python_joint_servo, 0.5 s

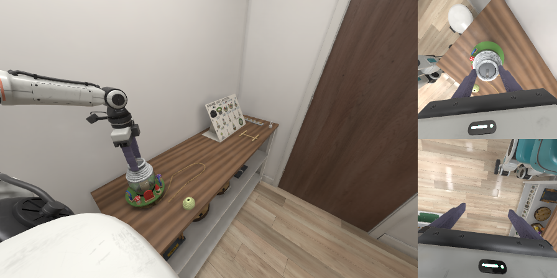R joints 153 69 -115 122 -53 108 -126, 295 -304 376, 0 0 -100, 0 100 0, 128. L joints 28 120 -44 106 113 -71 -40, 279 564 209, 0 0 -100, 56 83 0, 66. Torso joints 397. Base. Head 40 32. Camera 139 58 588, 65 55 -53, 64 -77 0
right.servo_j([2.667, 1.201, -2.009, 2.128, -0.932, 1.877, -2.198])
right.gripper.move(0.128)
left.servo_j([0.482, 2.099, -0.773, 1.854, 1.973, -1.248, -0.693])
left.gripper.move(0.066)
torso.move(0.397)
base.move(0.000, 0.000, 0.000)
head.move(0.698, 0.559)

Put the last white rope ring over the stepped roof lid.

left.servo_j([0.479, 2.088, -0.793, 1.862, 1.956, -1.221, -0.685])
left.gripper.move(0.056)
head.move(0.697, 0.559)
